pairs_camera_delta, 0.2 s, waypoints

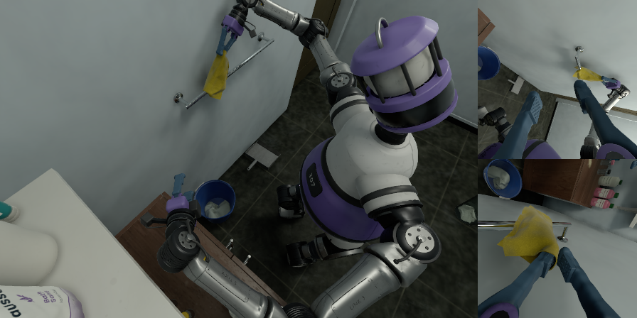R -70 -423 899, -48 83 30, -43 8 -90, 1. L -157 82 650, -15 -52 84, -25 -80 -54, 51. Camera 1722, 0 -50 -86

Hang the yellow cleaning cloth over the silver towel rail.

R: position x=+12 y=-1 z=+28 rotation rx=+0.2 ry=+0.4 rz=-0.3 grip=-1 | L: position x=+0 y=+0 z=+0
